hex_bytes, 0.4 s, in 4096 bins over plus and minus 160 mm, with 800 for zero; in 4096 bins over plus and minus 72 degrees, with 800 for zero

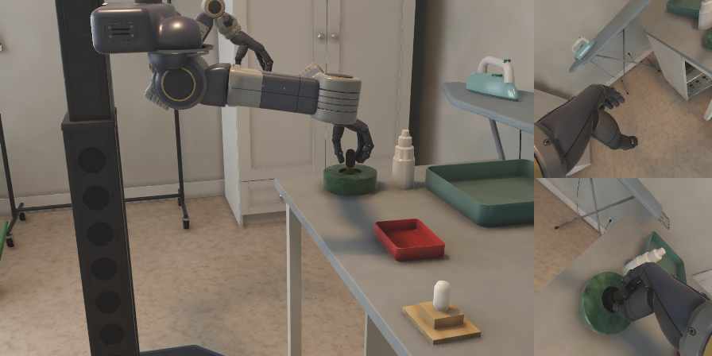R 206 429 1482, -1 100 0, 97 1 26, 28, tips 15 25 125, 21 68 125, 4 69 125, -12 69 122, -27 70 109. L -50 265 1866, 0 100 0, -98 0 -21, 73, tips 15 -3 124, 21 -91 125, 4 -91 125, -12 -92 122, -28 -93 108. Base. Camera 1312, -1 31 95, 100 2 0

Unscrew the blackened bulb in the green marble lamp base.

7FB8157FA7F8807D45C1D7FE8327F98007EC8008007F38008007D98018007E48008008008008008008003B6800800800800800800800800800800800800800800800800800800
